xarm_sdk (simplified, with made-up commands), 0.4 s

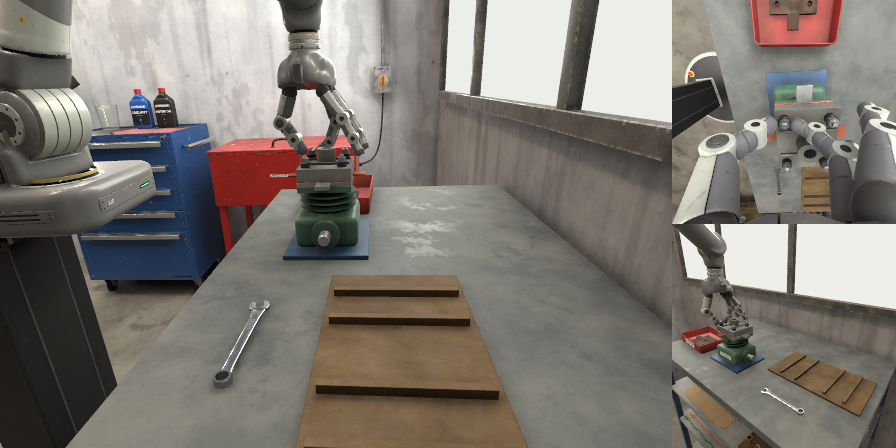R 530 92 190, 0 0 -100, 99 -16 0, 18, tips 0 -21 175, 30 102 173, 0 20 177, -30 101 174. Camera 608 -696 308, -4 94 -35, 100 3 -5
arm.set_servo_cartesian([529.5, 91.5, 190.4, -179.9, -0.2, 80.7])
arm.set_gripper_position(101)
arm.move_thumb(0.0, -21.5, 174.9)
arm.move_index(30.3, 102.5, 173.1)
arm.move_middle(0.0, 19.9, 177.0)
arm.move_ring(-30.3, 100.9, 173.8)

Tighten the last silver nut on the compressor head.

arm.set_servo_cartesian([529.7, 90.8, 190.4, -179.9, -0.2, 91.1])
arm.set_gripper_position(123)
arm.move_thumb(0.0, -23.0, 175.7)
arm.move_index(30.3, 118.5, 162.1)
arm.move_middle(0.0, 21.3, 177.4)
arm.move_ring(-30.3, 121.9, 158.9)
